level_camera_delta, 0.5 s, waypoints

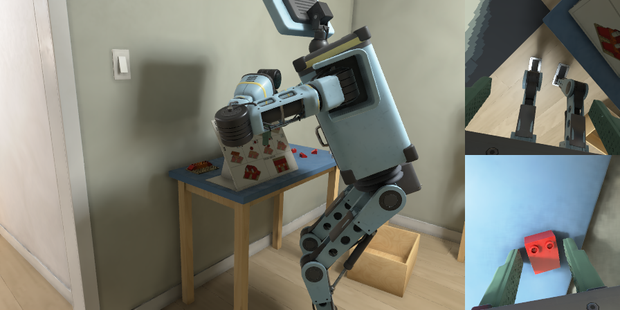R 189 469 1975, -14 99 5, -94 -15 31, 47. L 126 264 1223, 0 100 0, 17 0 98, 110. Base. Camera 492, 0 26 97, 100 -1 0

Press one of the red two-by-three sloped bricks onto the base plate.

R500500500500500500463 L501499500500500500500 B500499500
